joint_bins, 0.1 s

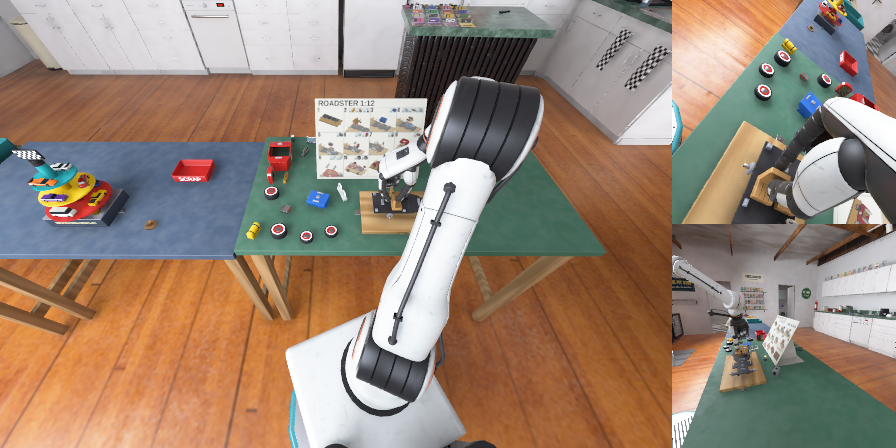R joints 45 25 97 8 83 -146, 487 -291 107, -3 -10 -99, 47 88 -10, 4, tips 21 48 176, 23 85 178, 9 63 93, -15 59 82, -31 58 75. Torso joints 524. Base. Camera 10 125 733, 56 -24 -79, -39 -92 0

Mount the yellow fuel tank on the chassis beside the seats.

128 127 128 127 129 128 12 128 128 128 128 128 128 127 129 128 127 129 131 128 128 128 128 128 128 128
